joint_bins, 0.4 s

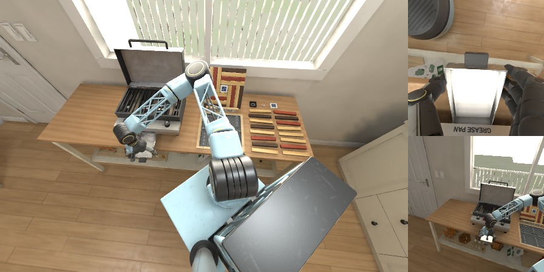R joints 29 86 70 119 -101 74 40, 583 217 44, 9 -4 -100, 62 79 2, 115, tips 0 -72 176, 30 67 178, 0 67 178, -30 67 178. Torso joints 593. Base. Camera -5 162 950, 42 -32 -85, -60 -80 0

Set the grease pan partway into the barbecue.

132 127 128 125 130 126 125 168 128 128 128 128 128 128 128 128 128 128 128 128 128 128 128 128
